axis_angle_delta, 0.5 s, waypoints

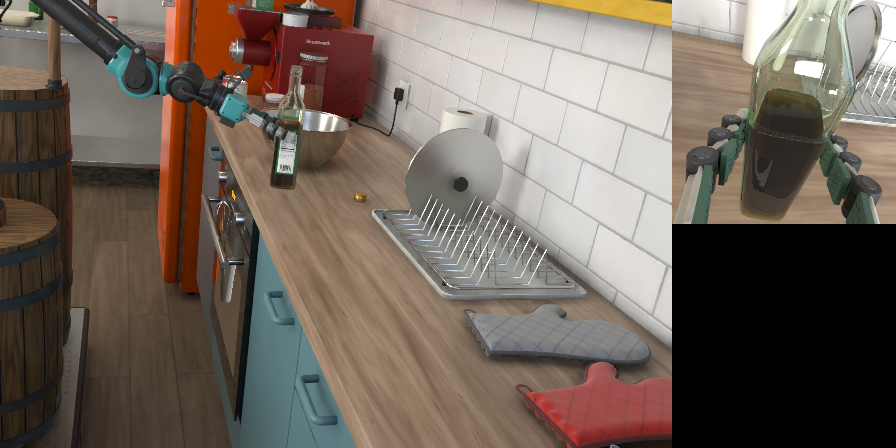R 418 704 1064, 17 92 -36, 98 -17 4, 61. Camera 2014 325 1469, -89 30 -35, 27 95 13

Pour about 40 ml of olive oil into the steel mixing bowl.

position: -2.9 1.2 3.2; rotation: -0.43 -0.90 0.05 19.1; gripper: 5.1
